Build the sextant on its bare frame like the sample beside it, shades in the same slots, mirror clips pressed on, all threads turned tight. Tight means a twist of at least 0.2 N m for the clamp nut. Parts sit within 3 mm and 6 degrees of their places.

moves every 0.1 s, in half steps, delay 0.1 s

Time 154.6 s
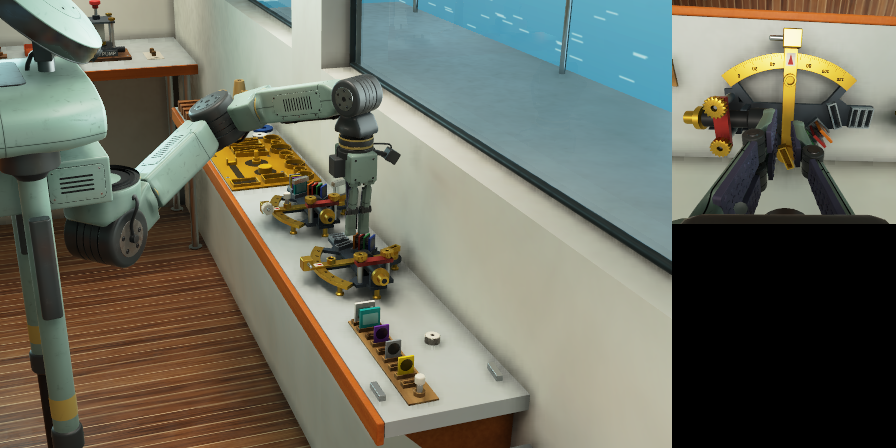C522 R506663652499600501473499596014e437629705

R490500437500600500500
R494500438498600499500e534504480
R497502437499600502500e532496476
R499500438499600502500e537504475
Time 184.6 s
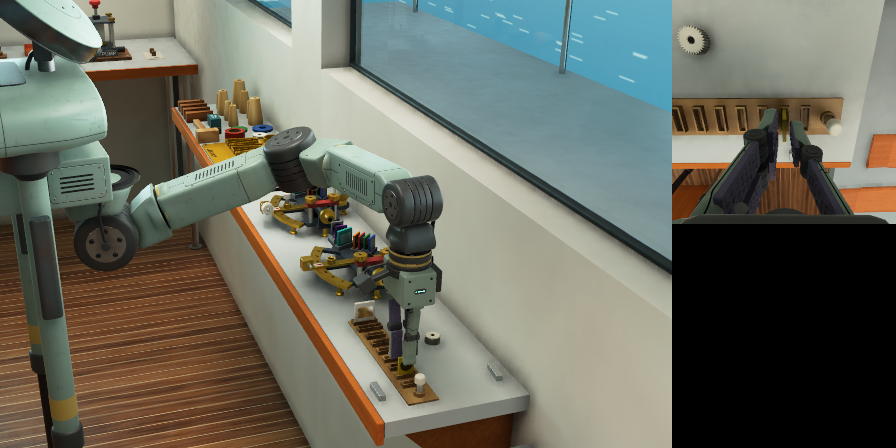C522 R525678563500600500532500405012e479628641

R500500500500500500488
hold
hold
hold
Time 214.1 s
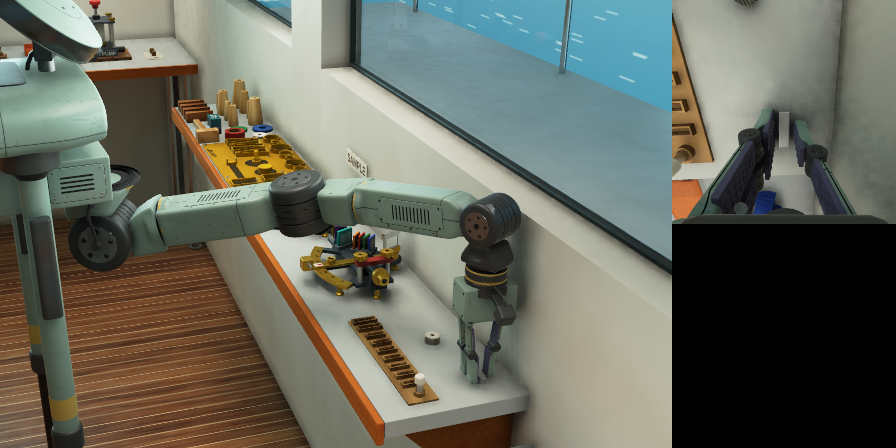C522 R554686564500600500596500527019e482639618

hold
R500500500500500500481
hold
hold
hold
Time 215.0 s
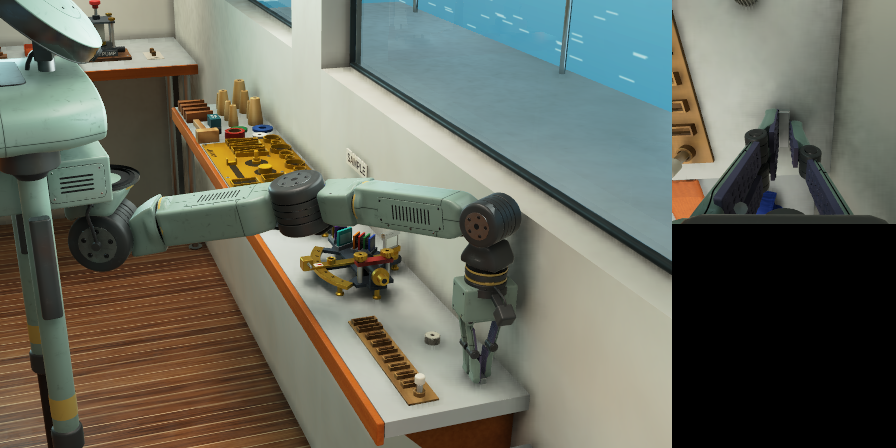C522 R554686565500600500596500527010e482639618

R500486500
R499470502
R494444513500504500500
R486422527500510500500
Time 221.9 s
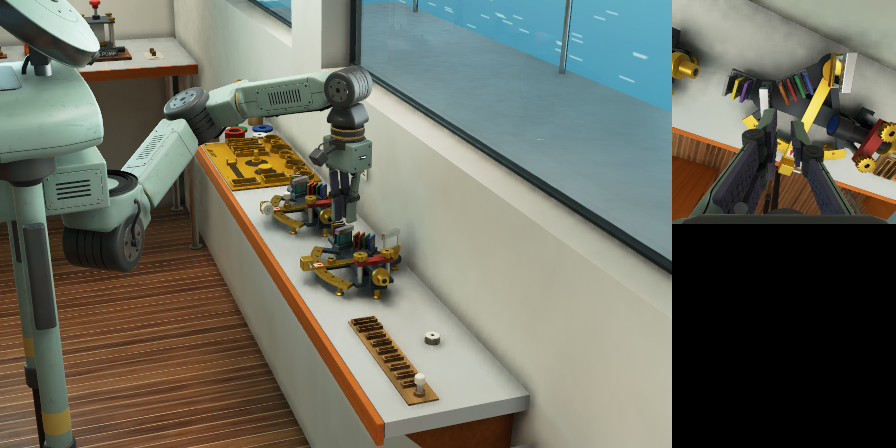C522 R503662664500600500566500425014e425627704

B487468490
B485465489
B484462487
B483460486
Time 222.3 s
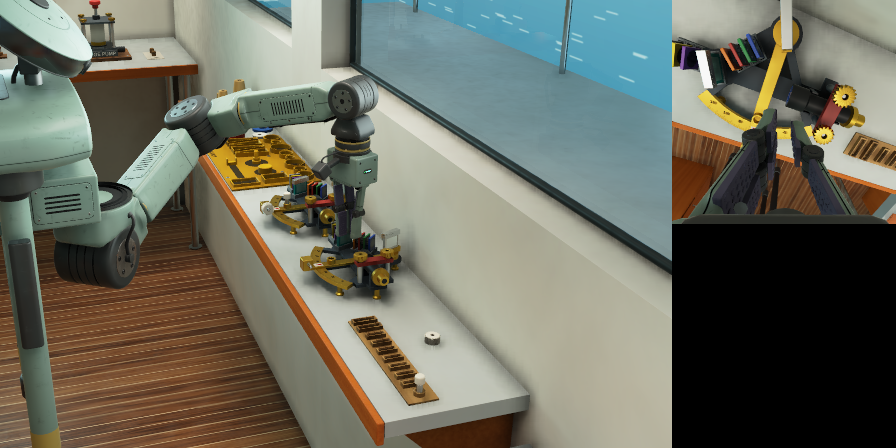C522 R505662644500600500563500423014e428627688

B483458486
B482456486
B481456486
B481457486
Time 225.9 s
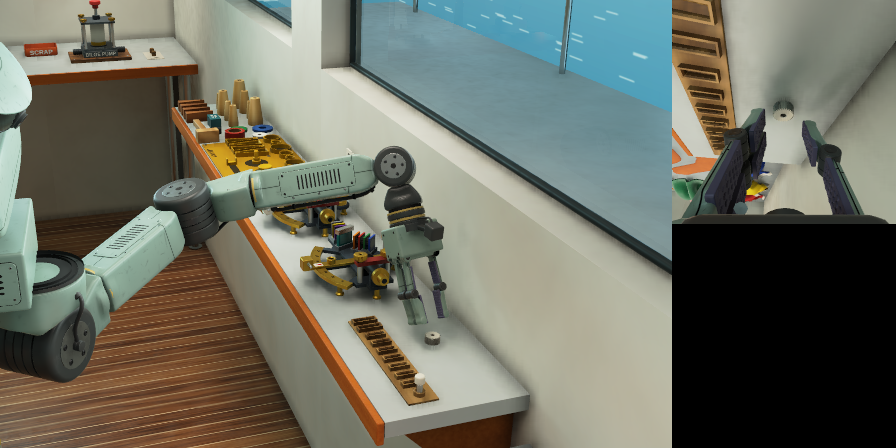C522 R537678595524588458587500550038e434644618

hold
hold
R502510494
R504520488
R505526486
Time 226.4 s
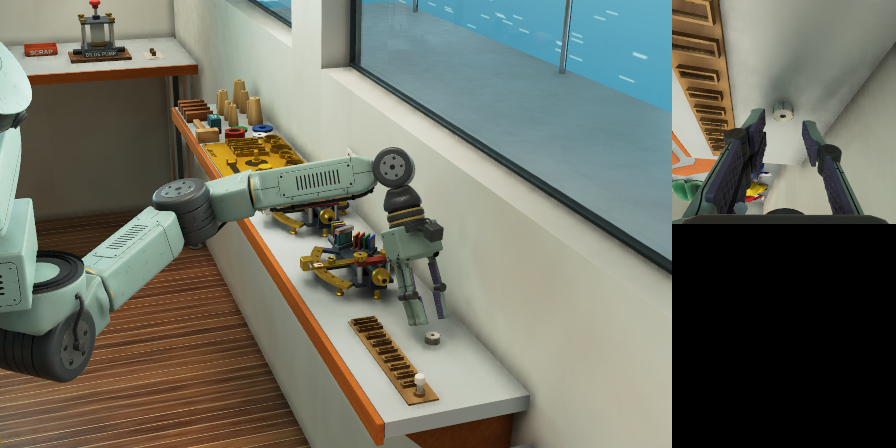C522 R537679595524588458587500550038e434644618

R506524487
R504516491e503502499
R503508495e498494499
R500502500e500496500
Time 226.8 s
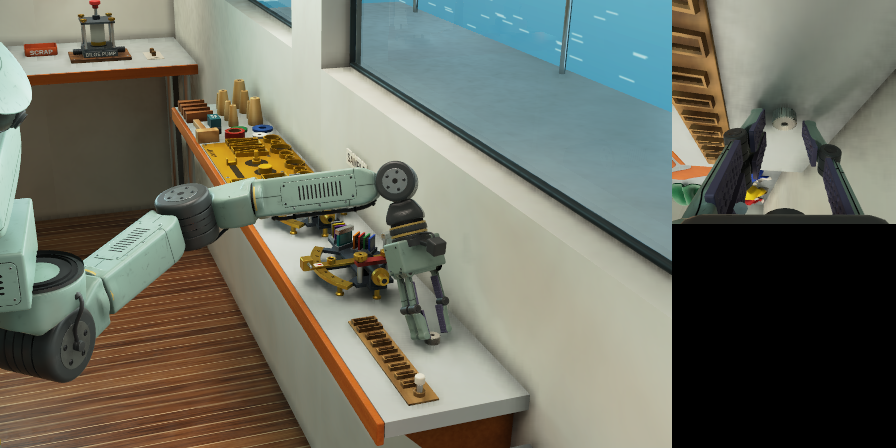C522 R538683592524588458587500550038e434646618

hold
hold
R500500500500500500481
hold
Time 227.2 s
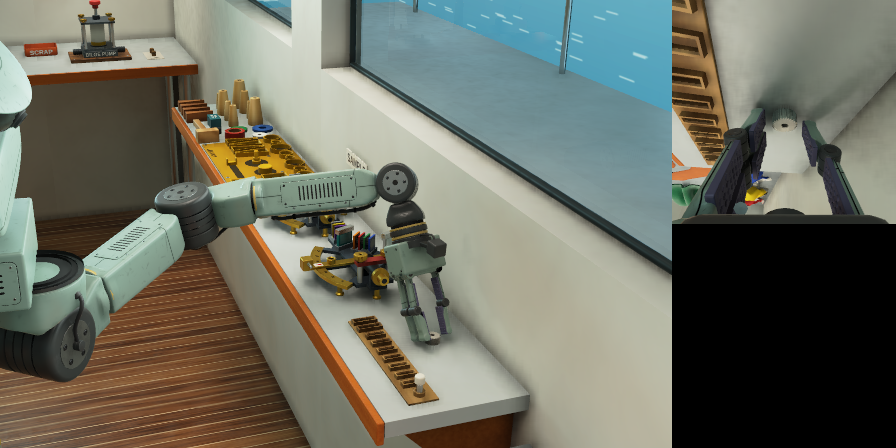C522 R538684592524588458587500550038e434646618

hold
hold
hold
hold
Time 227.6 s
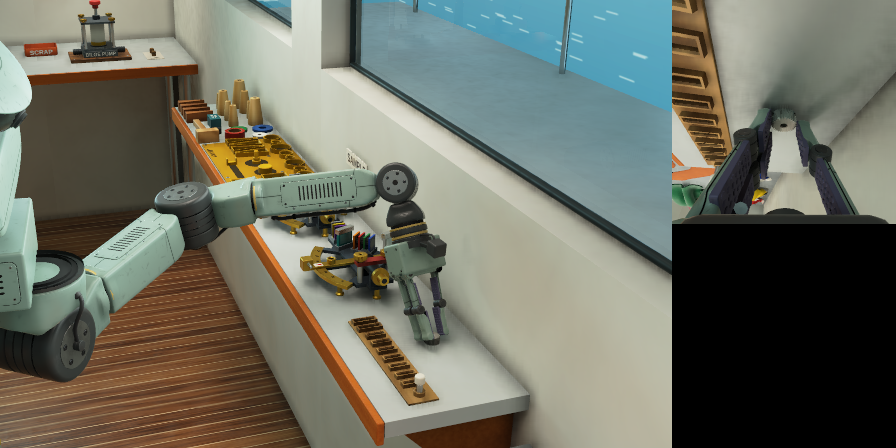C522 R538684592524588458587500550025e434646618

hold
R500500500500500500493
R500500500500500500504
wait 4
R500486500
R499472502
R490464508509498501500
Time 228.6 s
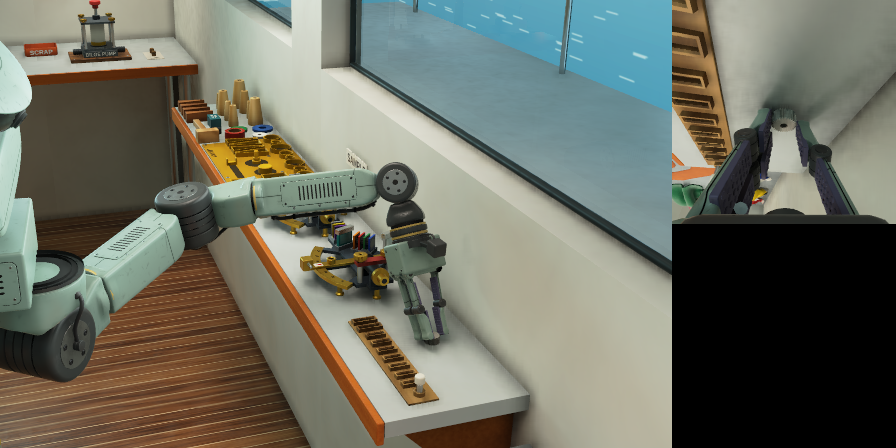C522 R538683592524588458587500550025e434645618

R479466517519496504500
R457478534540492506500
R436492553558490508500
R418500565572488511500e443428497
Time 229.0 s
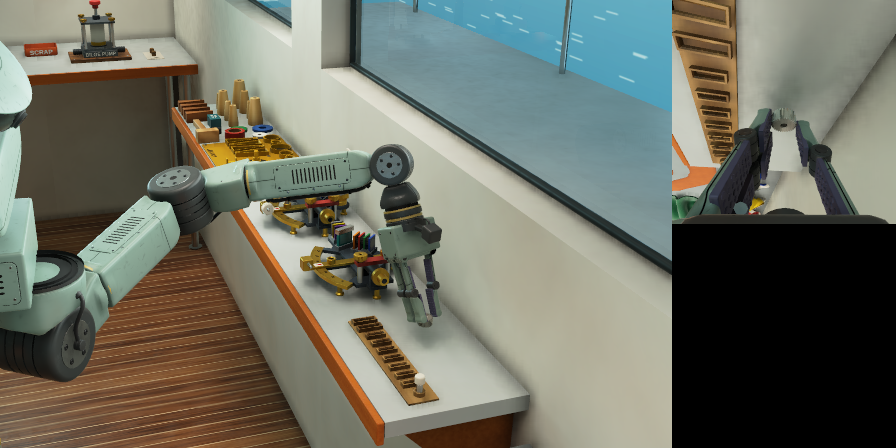C522 R533677596523593472585494552025e430637618

R410502574580486514500e454462503
R410498577585484515500e466482503
R408496580586484516500e473472496
R406494576586484516500e481472492
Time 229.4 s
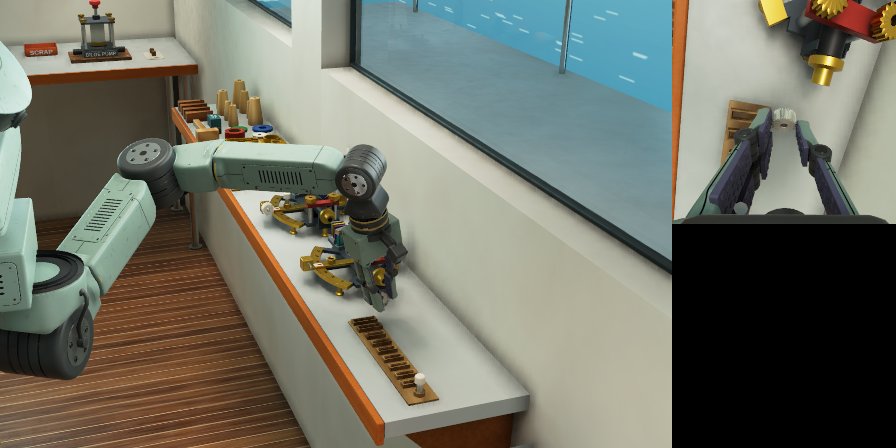C522 R515677611515595529582471550025e419627618

R408494573583484516500e492468487
R414498567579484516500
R431498554566486514500
R451508539546490510500
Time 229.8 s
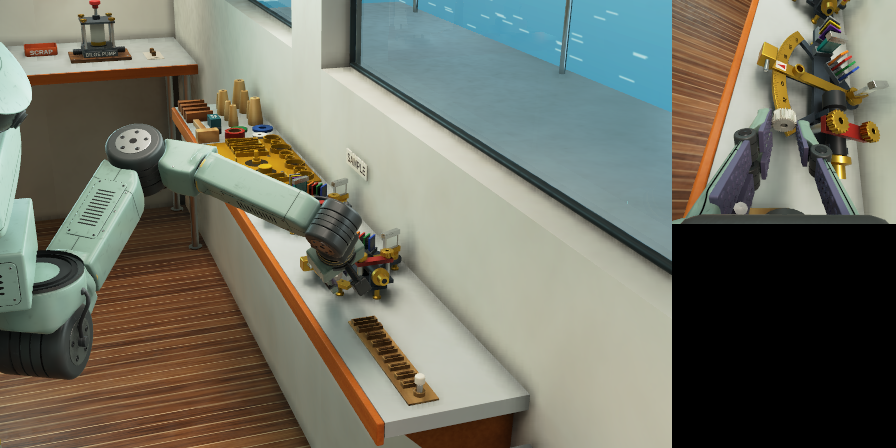C522 R496676626501563578581454536025e416619616

R471518524527494507500
R485522511512496504500
R496518502
hold
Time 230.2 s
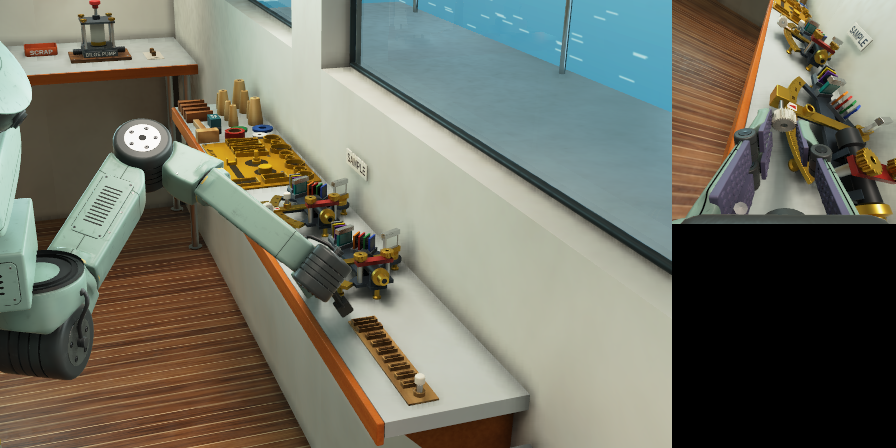C522 R489678632494542591582450529025e418618615

R500504500500500500500
hold
hold
hold
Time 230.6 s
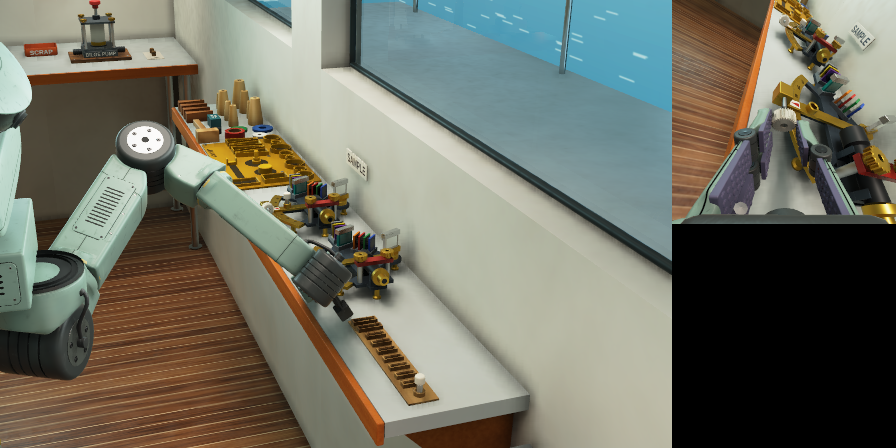C522 R489680632494542591582450529025e419619615

R499500504
R499500509502500501500
R496502512
R496502509
R496500509501502498500
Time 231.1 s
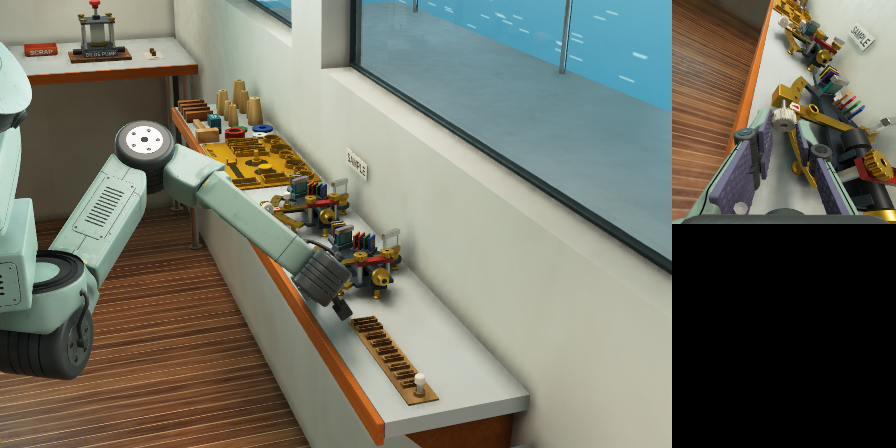C522 R488680634493541591582450528025e418619615

R494498508501506498500
R492500509500506500500
R493500510499508502500e477500506
R493500510500508500500e477506508
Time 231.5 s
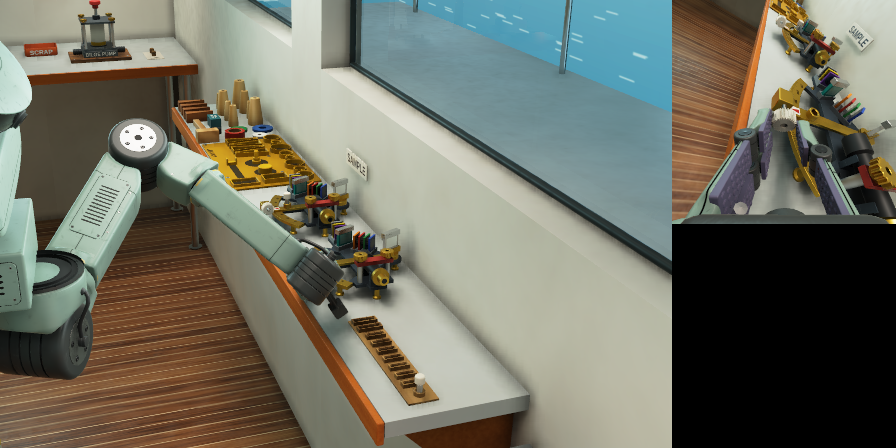C522 R487680635496541591582449526025e415618615

R493500510500506500500e476508510
R494500508500506500500e477508508
R495500511500508500500e474510509
R495500511500508500500e474508509
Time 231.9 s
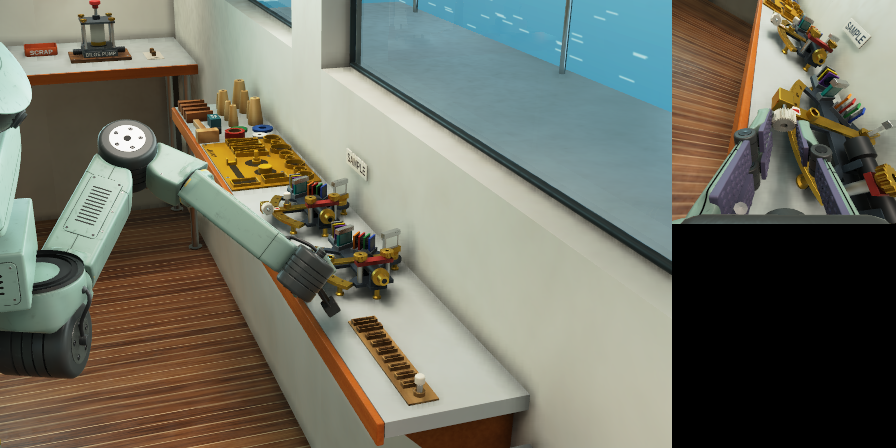C522 R486680637501541591584450522025e410619617

R493500510500506500500e478506507
R496500509
R496500512
R496500512
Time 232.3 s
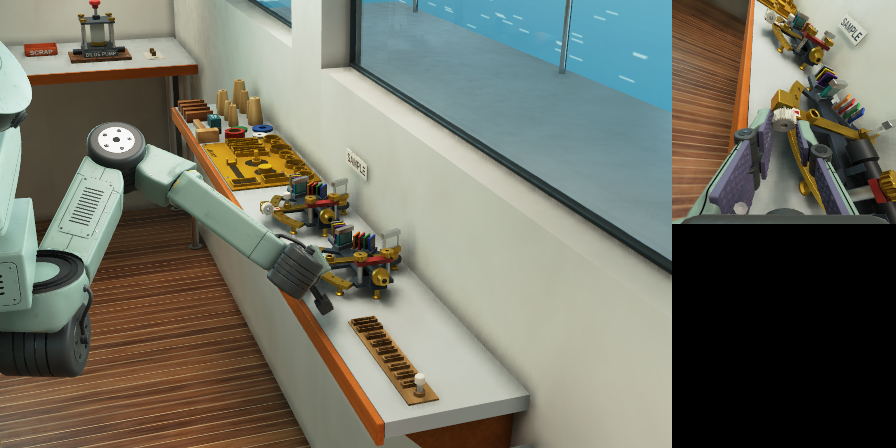C522 R485680640505541591585449518025e405620619

R498500510
R498500510e490514508
R499498509e490522510
R498500506e492524512
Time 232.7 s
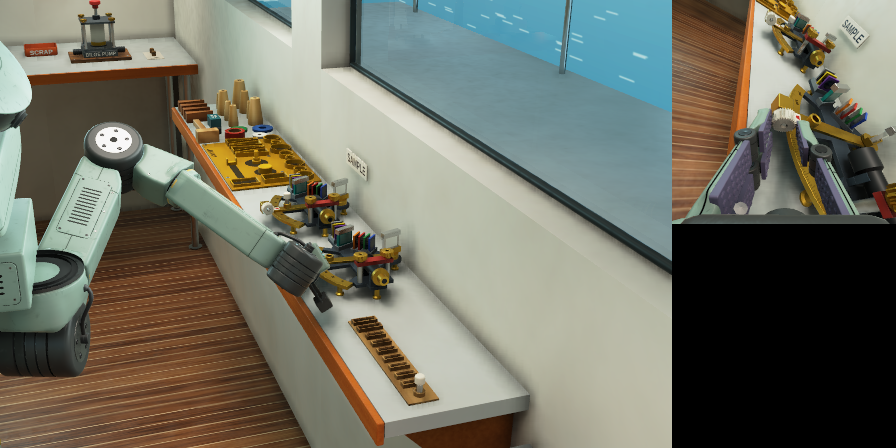C522 R484680642505541591585450518025e404621619

Re494516508
R499500502
hold
hold
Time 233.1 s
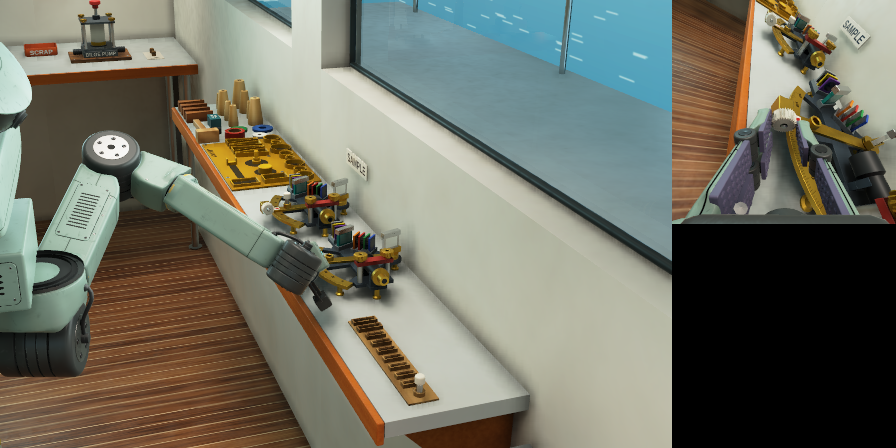C522 R484680643505541591584450518025e403625621

R500500500500500500510
R500500500500500500509
hold
hold
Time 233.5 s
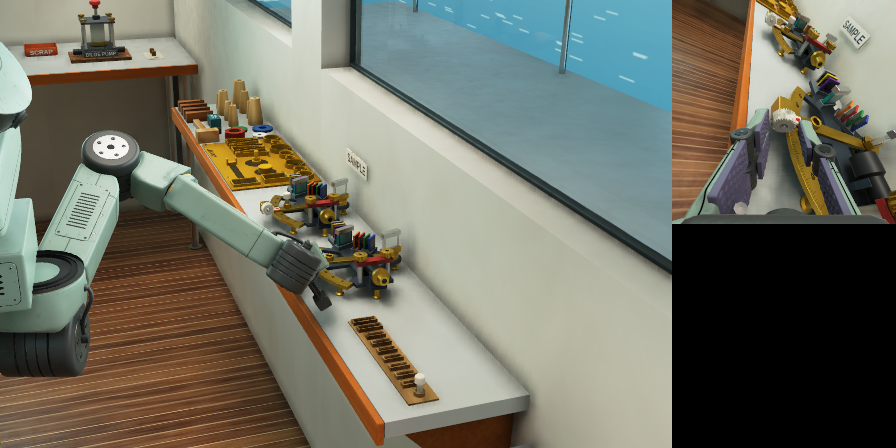C522 R484680643505541591584450518033e403625621

R499498497
R500496493
R499494487
R500492483
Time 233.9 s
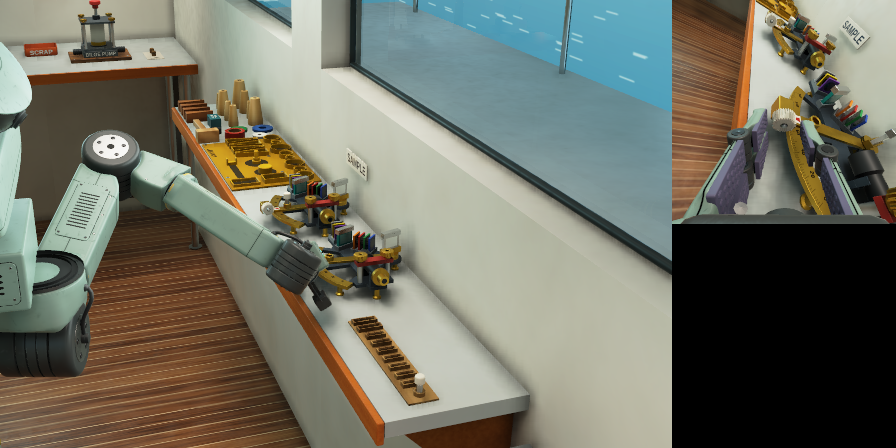C522 R484679642505541591584450518034e403625621

R499492480
R500492483
R502494480497500501500
R510496475493498500500
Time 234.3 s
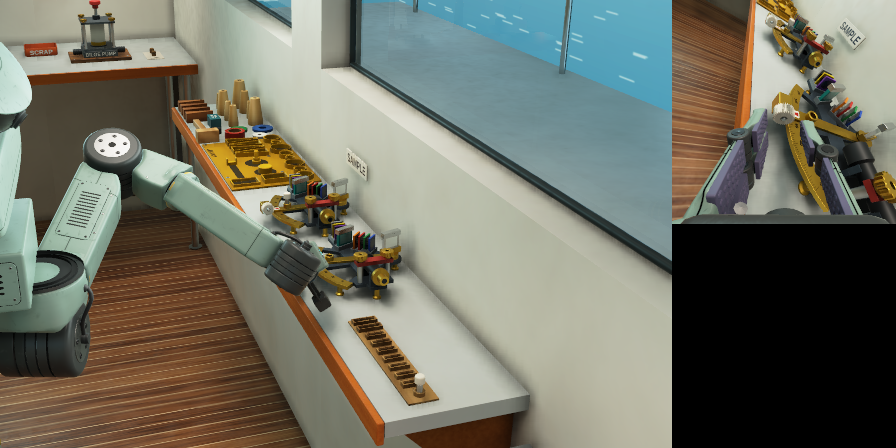C522 R484678638505541591584450518034e404623620

R522496457484498501496
R537494433474498502500
R549494408464498502500e561518496
R558494392460498502500e575520491
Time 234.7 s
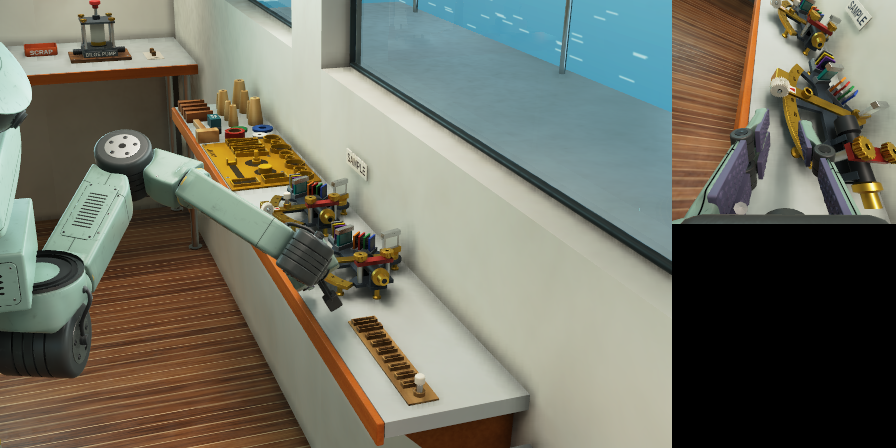C522 R490676627504554584585453526030e409624620

R561494387457498502500e576494475
R564492384456498501500e575488469
R563492381456496501500
R563494381453496501500
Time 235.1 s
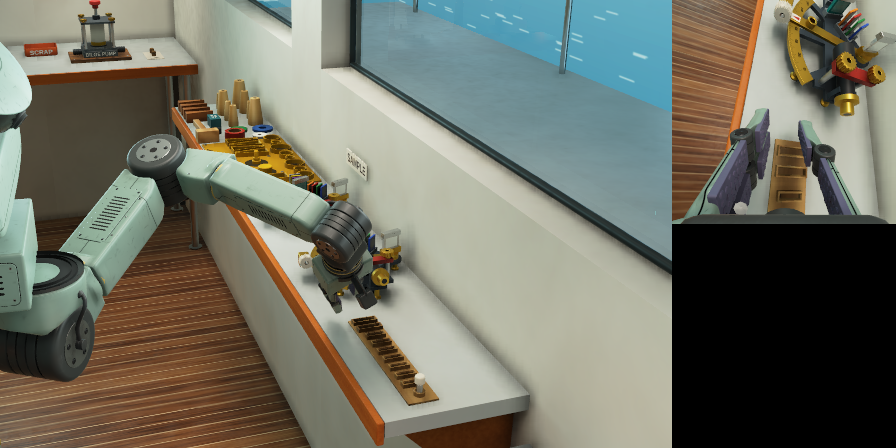C522 R503675602502577564584465540030e425624615

R564496379453498501500e569500463
R562496382454498500500e563498461
R562496382455498498500
R565500382455498498500
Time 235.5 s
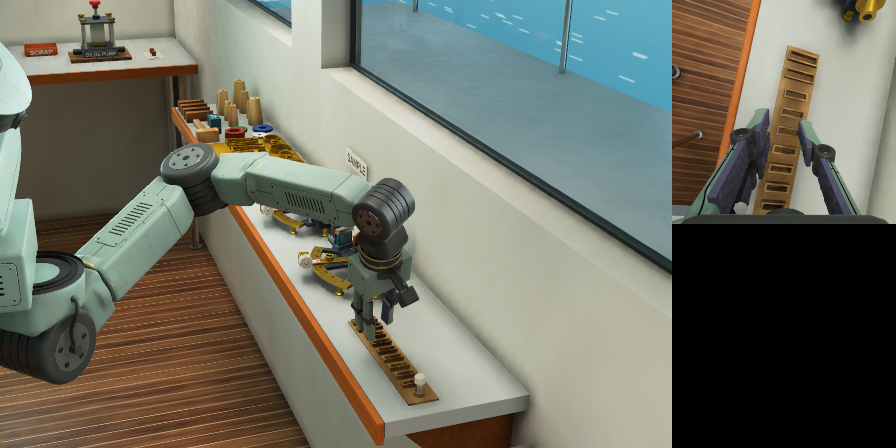C522 R516674577499594535584481551030e441626608

R562504390457498499500
R553502403462498498500
R540502428472498498500
R527504453481498499500
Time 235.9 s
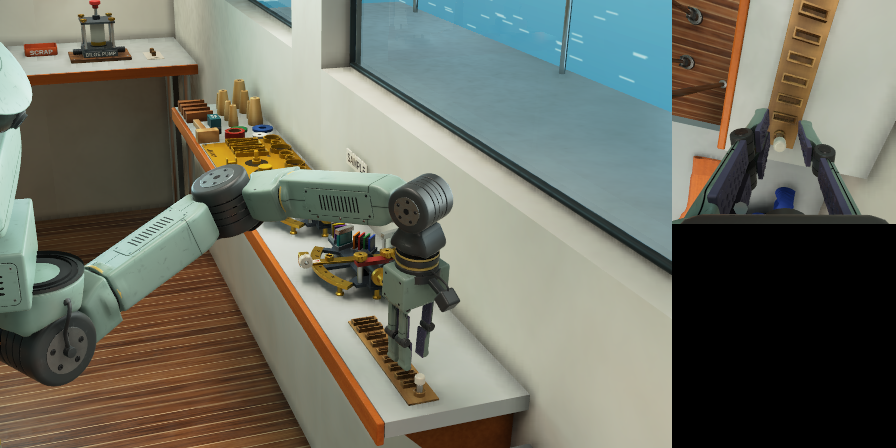C522 R527674555499600507583497556030e454632601

R513504477491498499500
hold
R500500500498500499500
hold
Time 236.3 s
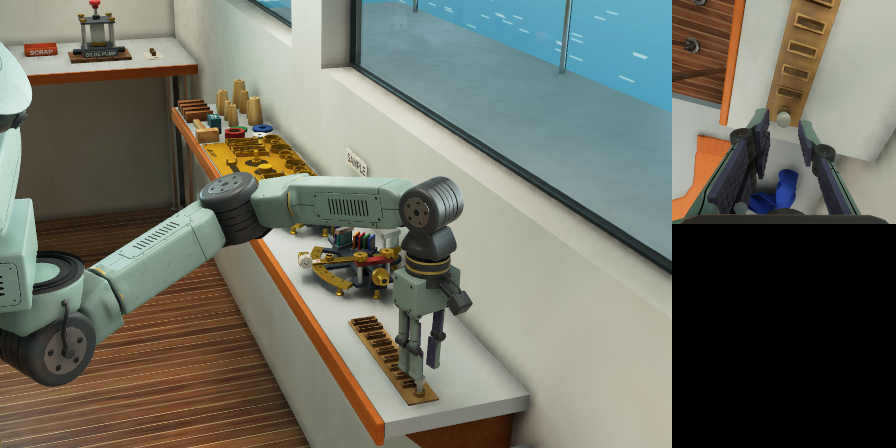C522 R530674550499600501582500557030e457634598

hold
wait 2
R501500503
hold
hold
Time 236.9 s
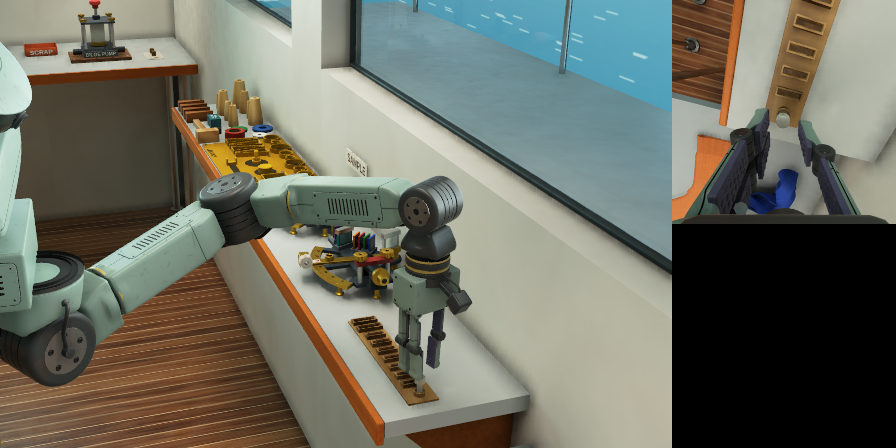C522 R530674550500600500582500557030e457634598

hold
R500510500
R497518501
R497524501
R500522500
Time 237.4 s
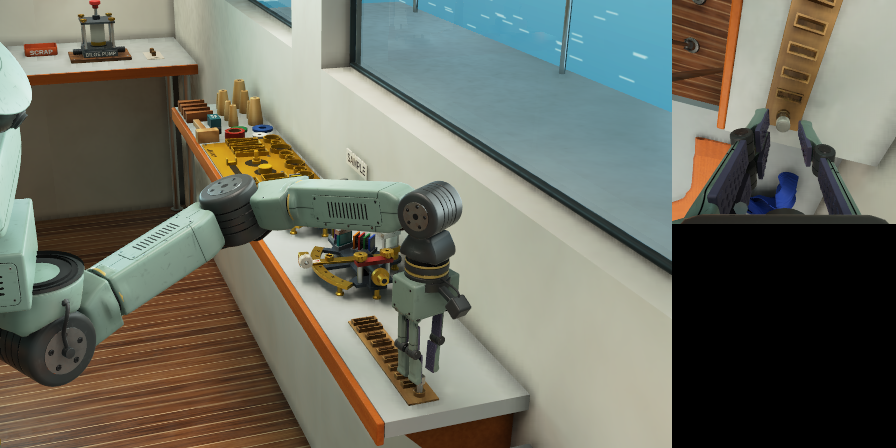C522 R530677551499600500582500557030e457635599

R501516498
R500508500
hold
hold
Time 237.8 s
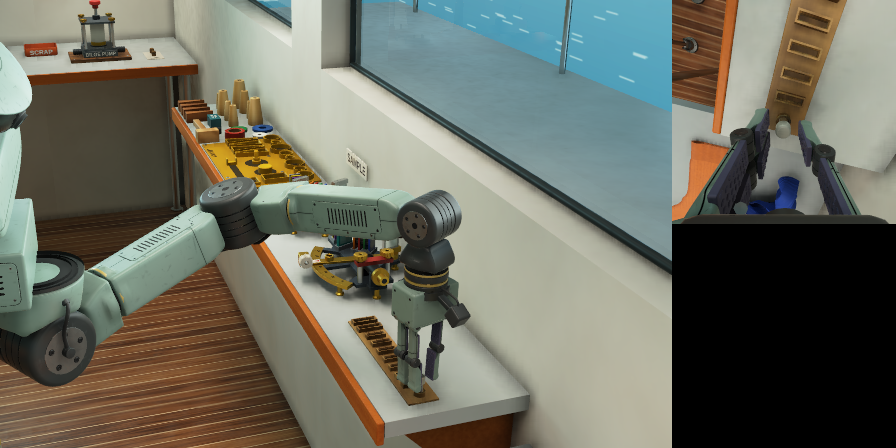C522 R530680550500600500582500557030e457637600

R500500500500500500479
hold
hold
hold
hold
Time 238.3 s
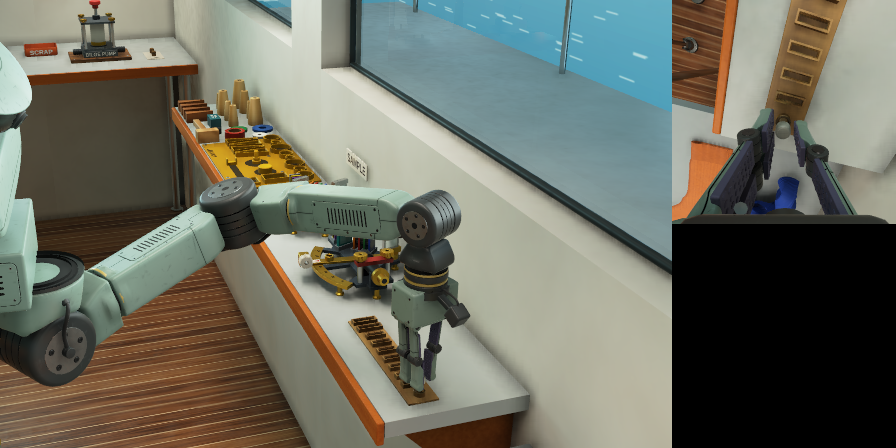C522 R530680551500600500582500557017e456637600

hold
hold
hold
R500492500
R500482500
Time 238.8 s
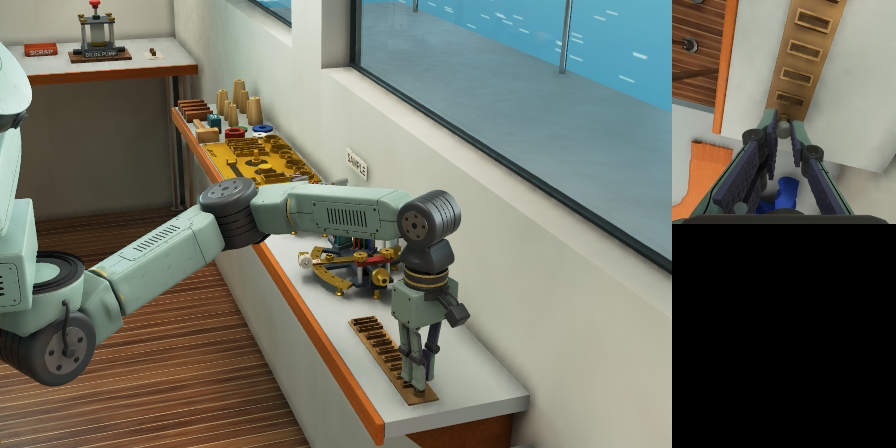C522 R530680551500600500582500557014e456637600

R500464500
R499452504
R494444520
R485444543
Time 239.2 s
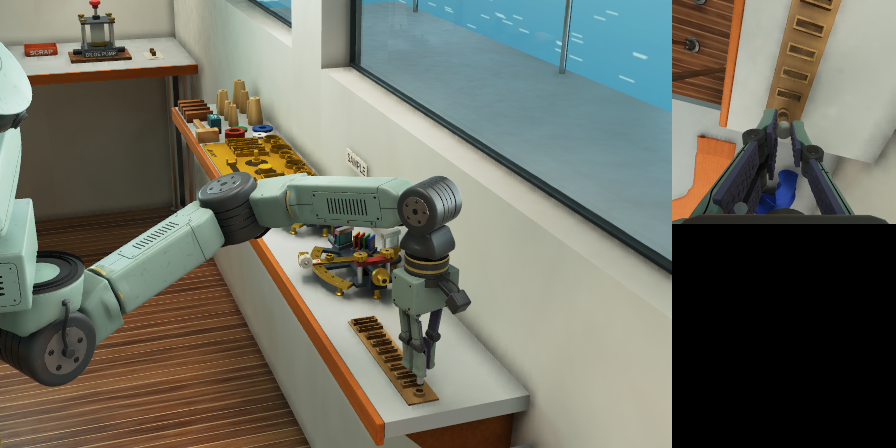C522 R530673551500600500582500557014e456634599

R476456573
R468470599
R462486615
R457496621e425488548
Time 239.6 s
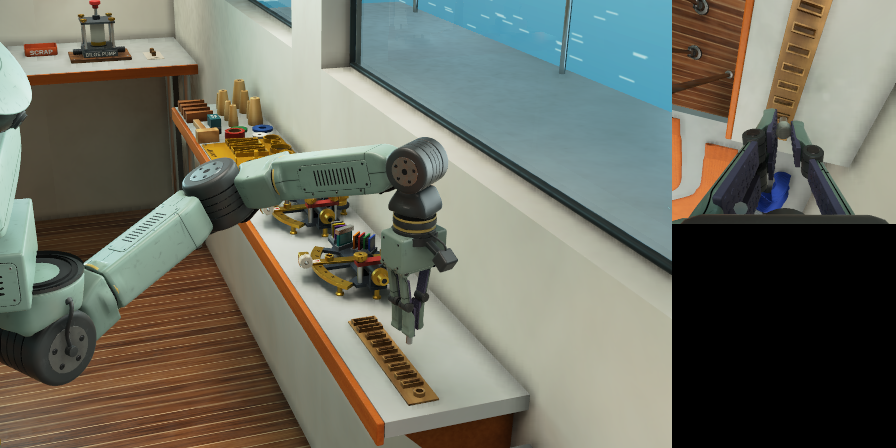C522 R525663565500600500582500557014e448630604

R458500624e424486542
R457500626
R457500629
R458500627
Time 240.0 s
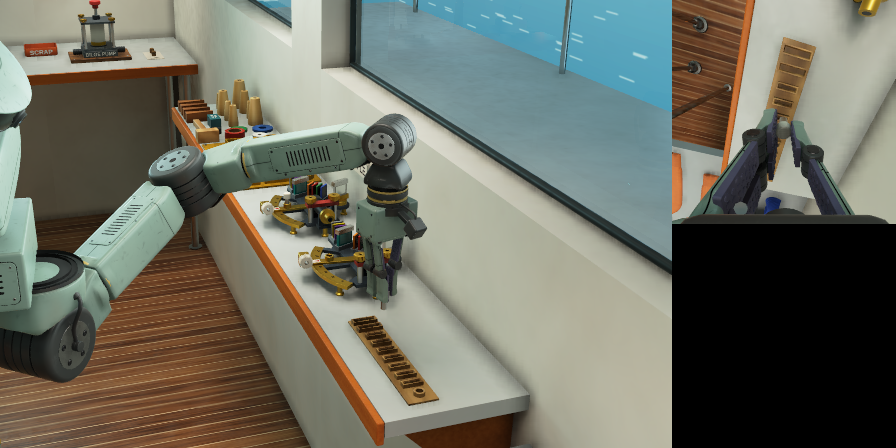C522 R516663591500600500582500557014e433629614

R458500627
R457500626
R457500626
R458500624
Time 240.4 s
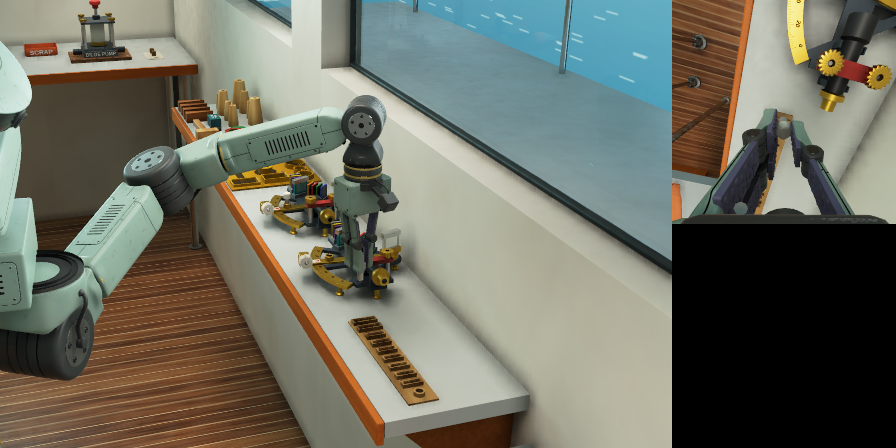C522 R507663618500600499582501557014e422631619

R460500621
R461500619
R468502599
R474506577
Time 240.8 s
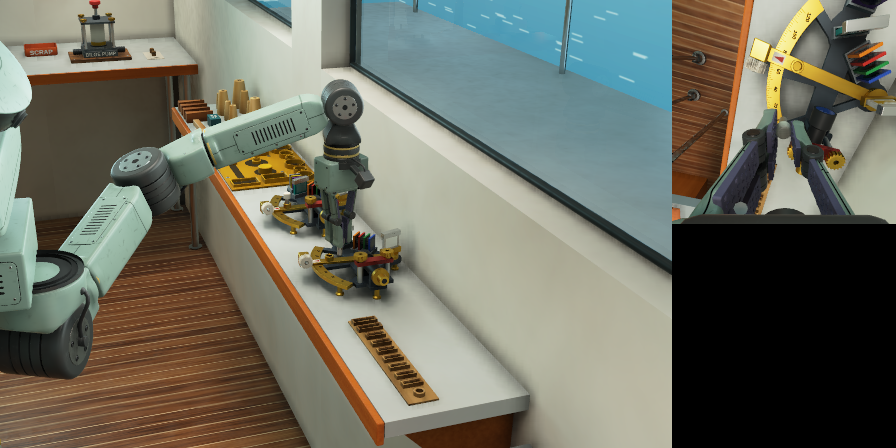C522 R498663644500600499582501557014e417632621

R485516546
R495526521
R500526507
R499518502
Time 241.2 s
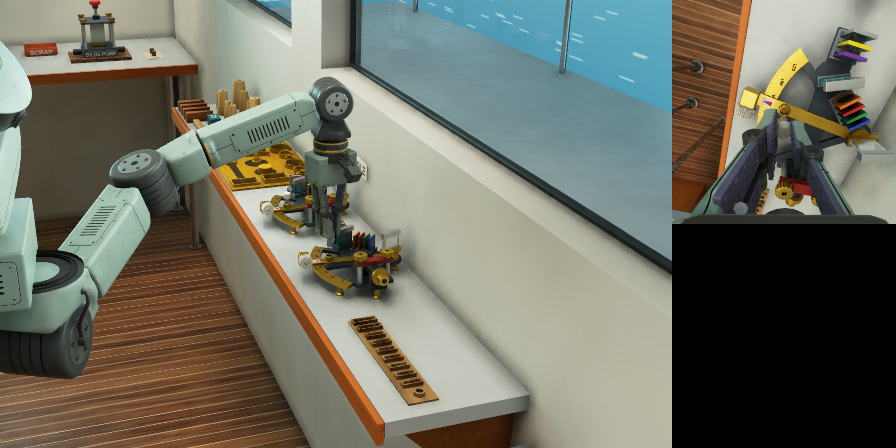C522 R495666655500600500582500557014e416633622

R500508500
R501502498
hold
hold
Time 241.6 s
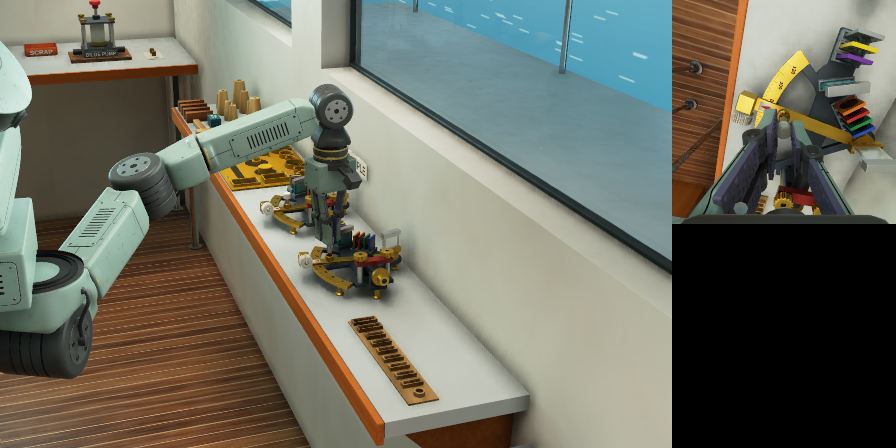C522 R495668655500600500582500557014e415635622

hold
R500500500
hold
R498502503498500496500
R498504503e490494500
R498506503e490488498
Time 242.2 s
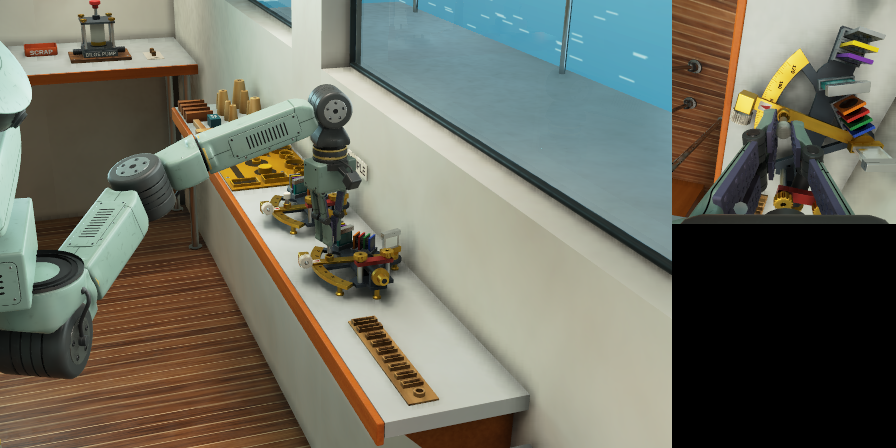C522 R494669655501600499582500557014e415635623

R500506500e492492497
R500508500e497498501
R500510500
R500510500
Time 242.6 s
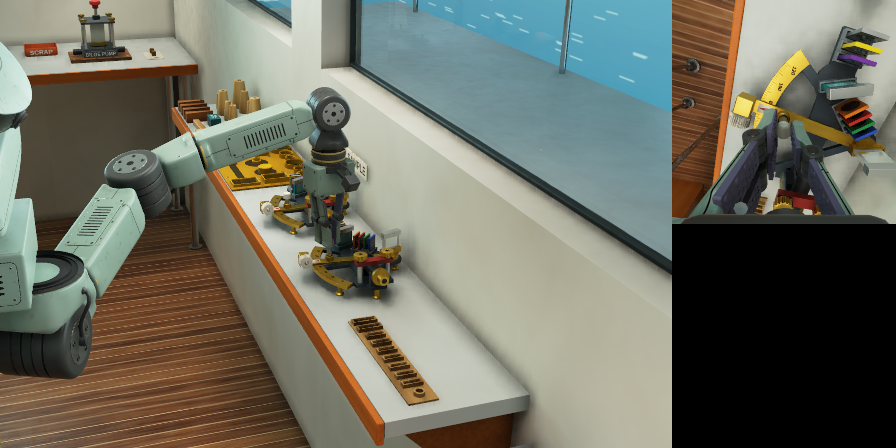C522 R494670656501600499582499557014e413633622

R500512500
R500512500
R500508500
hold
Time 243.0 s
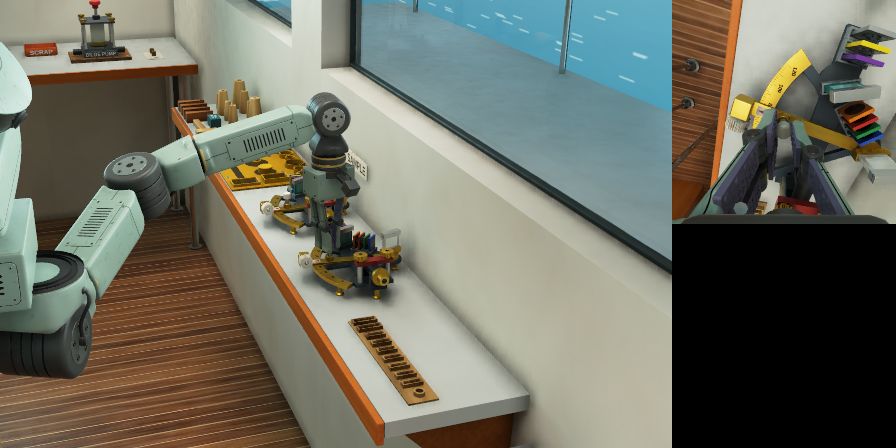C522 R494673656501600499582499557014e413634623

hold
hold
R502502497500496500500
R502502494500492500500
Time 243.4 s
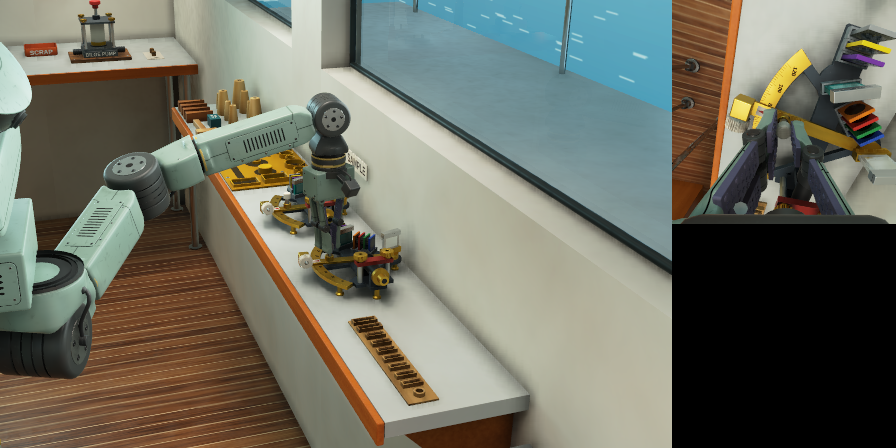C522 R494673656501600499582499557014e413635623

R502502490500490500500
R504502488498490499500
R502502490498492499500
R503502492500492500500
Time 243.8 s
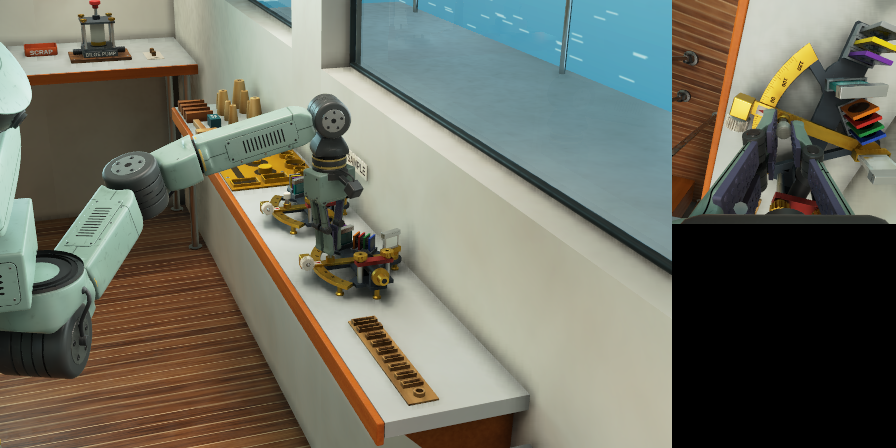C522 R495673654502600499578499562014e412634623

R502502494500494500500
R502502494
hold
hold
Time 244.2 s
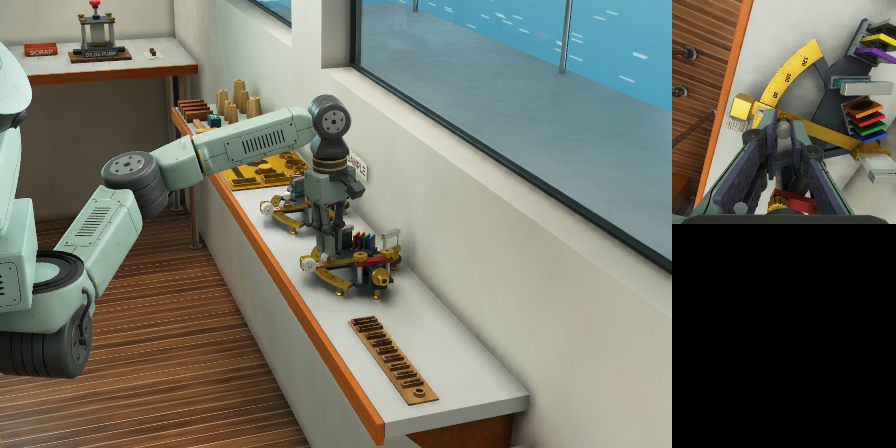C522 R495673652502600500576499565014e412634623

hold
R500502500499498502500
R501502498
R501502498500498500500
